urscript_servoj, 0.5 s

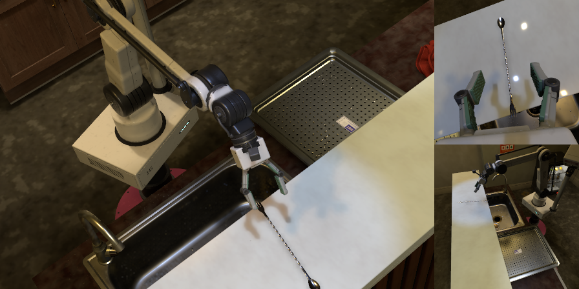R joints 17 14 97 -11 53 -163, 748 -263 643, 52 -32 -79, -51 -86 1, 74. Torso joints 264. Camera 1257 -974 1941, -43 47 -77, 84 53 -14
servoj([0.3011, 0.2401, 1.6980, -0.1937, 0.9330, -2.8448])
rq_move(105)
set_torso([0.264])

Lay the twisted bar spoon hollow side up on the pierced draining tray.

servoj([0.3081, 0.2941, 1.6928, -0.1798, 0.9219, -2.8466])
